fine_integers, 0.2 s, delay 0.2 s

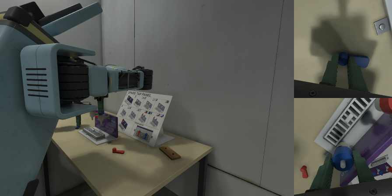R 476 -28 171, 0 0 -100, 89 46 0, 37. L 576 250 24, -1 -1 -100, -88 -47 1, 18. Base. Camera -263 -608 376, 92 36 -14, 37 -93 1
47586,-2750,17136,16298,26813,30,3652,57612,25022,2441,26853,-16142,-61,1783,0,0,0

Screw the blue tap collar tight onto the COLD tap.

47544,-2811,17122,26775,16347,0,2441,57604,25012,2412,26859,-16135,-56,47,1,-2,-1
